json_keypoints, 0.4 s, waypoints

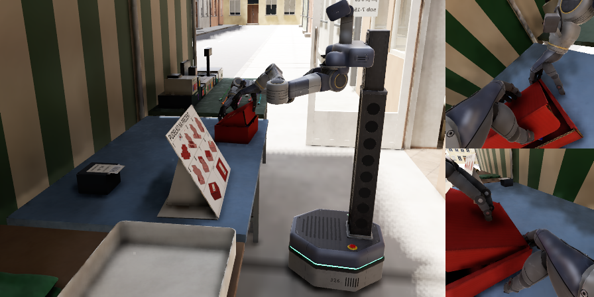R 586 23 851, -40 41 -82, 72 69 0, 94, tips 15 -7 124, 21 102 125, 4 101 125, -12 102 122, -28 101 104. L 509 94 937, 17 0 -99, -99 1 -17, 78, tips 15 2 124, 21 -90 126, 4 -91 126, -12 -91 122, -27 -92 108. Base. Camera 134 2125 1398, 22 -92 -31, -97 -23 -1
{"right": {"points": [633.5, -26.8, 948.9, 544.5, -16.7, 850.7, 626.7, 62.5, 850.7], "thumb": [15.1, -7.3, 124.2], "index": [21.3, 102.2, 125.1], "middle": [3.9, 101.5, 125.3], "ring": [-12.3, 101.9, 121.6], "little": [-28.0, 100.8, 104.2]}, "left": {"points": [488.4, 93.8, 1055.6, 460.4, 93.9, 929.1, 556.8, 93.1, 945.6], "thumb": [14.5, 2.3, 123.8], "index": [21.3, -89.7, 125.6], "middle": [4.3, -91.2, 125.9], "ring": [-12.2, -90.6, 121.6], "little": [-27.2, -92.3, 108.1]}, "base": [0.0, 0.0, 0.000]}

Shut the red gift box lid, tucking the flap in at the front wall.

{"right": {"points": [632.7, -26.3, 948.8, 544.6, -15.7, 850.8, 624.0, 61.9, 850.7], "thumb": [15.0, -7.7, 125.0], "index": [22.6, 95.3, 126.7], "middle": [3.9, 101.8, 125.7], "ring": [-12.4, 101.8, 121.6], "little": [-28.0, 100.3, 104.5]}, "left": {"points": [483.7, 94.4, 1032.5, 464.4, 94.5, 907.2, 544.9, 93.9, 921.5], "thumb": [15.6, -9.7, 124.8], "index": [21.3, -89.6, 125.7], "middle": [4.3, -90.2, 125.7], "ring": [-12.2, -90.4, 121.6], "little": [-27.2, -92.3, 108.2]}, "base": [-0.2, 0.2, 0.000]}
